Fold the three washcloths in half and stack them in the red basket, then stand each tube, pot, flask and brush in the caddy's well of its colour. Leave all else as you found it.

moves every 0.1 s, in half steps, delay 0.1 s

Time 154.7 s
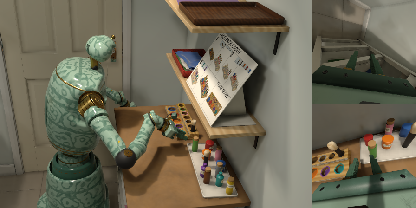C529 R549762632583555512514501401033e473741561 L480822774556582509581443513035e386758799

R514500400500518500500
R516500404500518500500
R518500410500516500500
R522500420500512500500
R529500433498508500500
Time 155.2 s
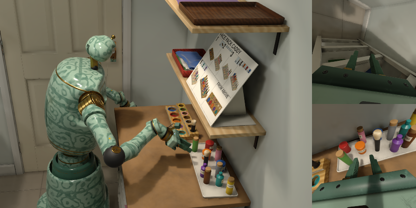C529 R554762608584555500499501400033e462731552 L480822774556582509581443513035e386758799

R533500451498506500500
R535498465
R531498475
R524498483
R512500490
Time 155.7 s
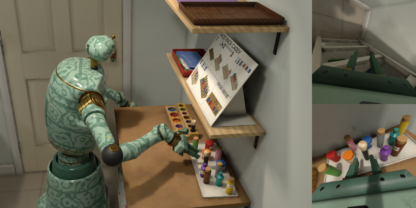C529 R562762599584555497497500400033e462730552 L480822774556582509581443513035e386758799

hold
hold
hold
R514508498
R528516499
R536522499
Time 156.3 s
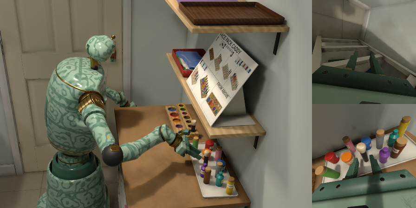C529 R564764598584555497497500400033e464732553 L480822774556582509581443514035e386758799

R536522499
R530518499
R522514500
R512506500
hold
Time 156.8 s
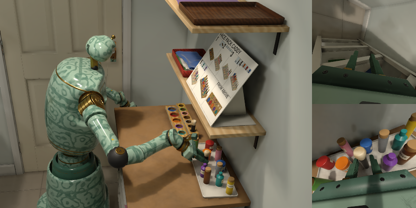C529 R572769598584555497497500400033e468736557 L480822774556582509581443514035e386758799

hold
R498498500500500500496
hold
R498498500500500500496
hold
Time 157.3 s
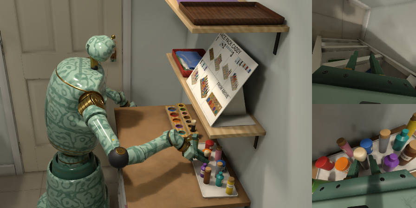C529 R573769598584555497497500400025e468736557 L480822774556582509581443514035e386758799

R500500500500500500496
hold
R500500500500500500496
hold
R500500500500500500496
R500500500500500500505
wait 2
R500492500
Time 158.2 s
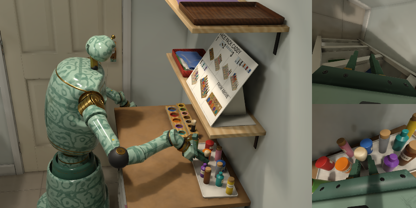C529 R573769598584555497497500400021e468736557 L480822774556582509581443514035e386758799

R498484500
R492474504
R486472510
R474474517500498500500
R463480529
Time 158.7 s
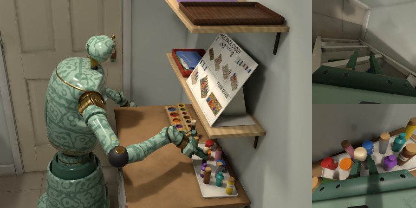C529 R570763600584555498497500400021e468734555 L480822774556582509581443513035e386758799

R453484541500496500500
R451486549500496500500
R455488563500494500500
R460488577500492500500
R466488585500492500500
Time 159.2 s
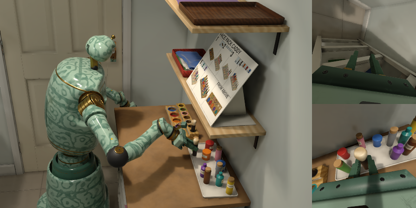C529 R558760615584555502502500400021e469735556 L480822774556582509581443513035e386758799

R468490587502492500500
R472490589502492500500
R476492590500492500500
R480494592500492500500
R482496592500494500500
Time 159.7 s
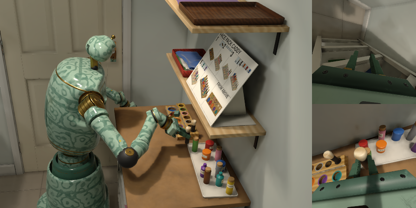C529 R551758639583555508509500400021e480744569 L480822774556582509581443514035e386758799

R486498592
R490498592
R494498592
R498498590
R504500584
